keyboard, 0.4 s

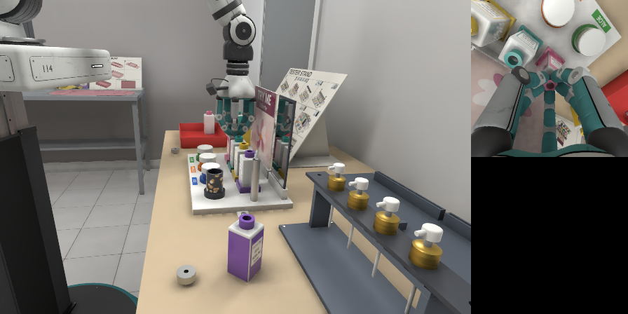R 6 192 772, 0 100 0, 6 0 100, 16, tips 0 -14 146, 15 -5 146, 10 13 147, -10 13 146, -15 -4 146. Base. Camera 299, 1 33 94, 100 -3 0

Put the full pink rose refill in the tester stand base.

> d1 x2 thumb 0 -12 6 index 13 -7 8 middle 10 14 9 ring -14 13 11 little -14 -3 7
